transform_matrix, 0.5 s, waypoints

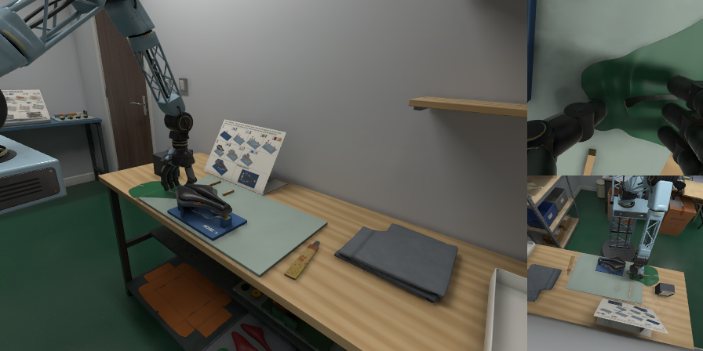R 664 116 46, -1 1 -100, -7 100 1, 57, tips 0 -21 176, 30 60 178, 0 60 178, -30 60 178. Base. Camera -36 -726 514, 79 50 -36, 55 -84 4
matrix: -0.997 -0.075 -0.010 0.664 -0.075 0.997 0.011 0.116 0.009 0.012 -1.000 0.046; gripper: 0.057; thumb: 0.000 -0.021 0.176; index: 0.030 0.060 0.178; middle: 0.000 0.060 0.178; ring: -0.030 0.060 0.178
base: 0.000 0.000 0.000

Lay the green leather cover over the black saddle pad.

matrix: -0.997 -0.074 -0.009 0.664 -0.074 0.997 -0.009 0.110 0.010 -0.008 -1.000 0.032; thumb: 0.000 -0.020 0.176; ring: -0.030 0.061 0.178
